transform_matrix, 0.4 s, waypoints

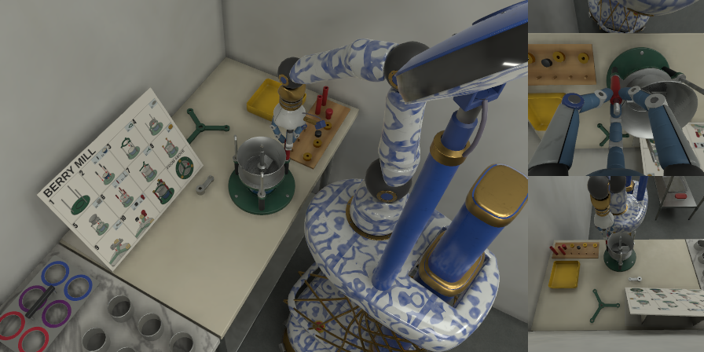R 365 9 165, -1 2 -100, 31 95 2, 11, tips 0 -14 146, 12 6 146, -12 7 146. Base. Camera -151 711 1222, 38 -44 -82, -75 -66 1
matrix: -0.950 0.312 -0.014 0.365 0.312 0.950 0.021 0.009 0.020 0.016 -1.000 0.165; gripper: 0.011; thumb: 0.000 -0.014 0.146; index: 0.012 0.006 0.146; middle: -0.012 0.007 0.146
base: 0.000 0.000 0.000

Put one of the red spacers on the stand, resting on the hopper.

matrix: -0.950 0.312 -0.013 0.365 0.311 0.950 0.021 0.010 0.019 0.016 -1.000 0.164; gripper: 0.019; thumb: 0.000 -0.019 0.146; index: 0.016 0.008 0.147; middle: -0.016 0.009 0.146
